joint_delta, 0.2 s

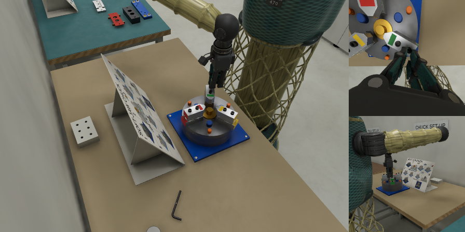R joints 96 38 71 132 83 75 140, 501 -49 170, 0 0 -100, -72 -70 0, 11. Torso joints 800. Base. Camera 1197 246 832, -53 -37 -76, -58 81 1

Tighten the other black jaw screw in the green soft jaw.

R499501507497501502621489 T495 B500500500
